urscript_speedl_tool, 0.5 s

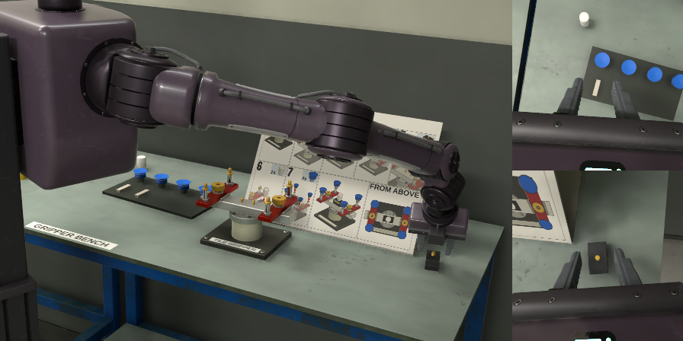R 395 667 1380, 14 84 52, 96 0 -27, 44. L -316 530 1749, 15 91 40, 94 0 -35, 39. Base. Camera 714, 1 35 94, 100 -3 0

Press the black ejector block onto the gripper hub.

speedl(in_tool([-0.026, -0.001, 0.041, 0.00, 0.00, 0.00]), a=5) # right
rq_move(153) # right
speedl(in_tool([0.000, 0.000, -0.001, 0.00, 0.00, 0.00]), a=5) # left
rq_move(164) # left
set_base([0.000, 0.000, 0.000])
